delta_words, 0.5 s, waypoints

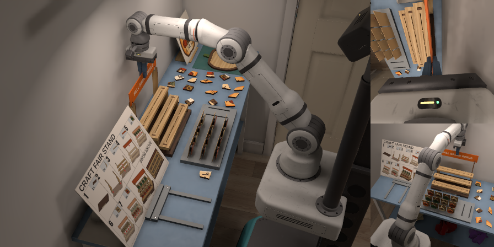R -174 950 1408, 1 100 1, -96 1 27, 3. Camera 2010, 0 65 76, 100 1 0

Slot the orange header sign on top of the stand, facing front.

R down 12 tipaway 0 close 3
